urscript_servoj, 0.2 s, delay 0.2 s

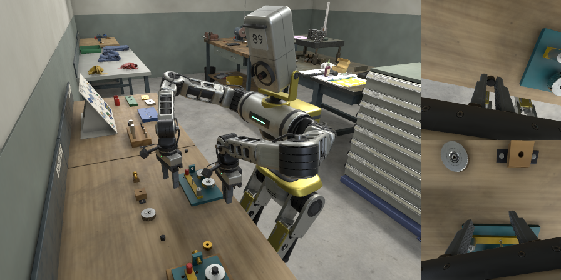R joints 109 23 -113 96 -73 74 -120, 442 -75 83, -1 0 -100, 12 -99 0, 64. L joints 109 34 -111 130 96 -73 84, 304 99 67, 0 0 -100, -13 -99 0, 15. Torso joints 379. Base. Camera 745 778 690, -43 -78 -44, -87 49 0
servoj([1.9071, 0.4044, -1.9748, 1.6785, -1.2710, 1.2929, -2.0986]) # right
rq_move(106) # right
servoj([1.9047, 0.5963, -1.9335, 2.2699, 1.6823, -1.2703, 1.4730]) # left
rq_move(220) # left
set_torso([0.379])
set_base([0.000, 0.000, 0.0000])

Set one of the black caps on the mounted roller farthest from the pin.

servoj([1.8298, 0.2369, -1.9641, 1.2845, -1.2267, 1.3393, -2.1921]) # right
servoj([1.8737, 0.2399, -1.8242, 2.0628, 1.7565, -1.2767, 1.6242]) # left
rq_move(255) # left
set_base([0.000, 0.000, 0.0003])
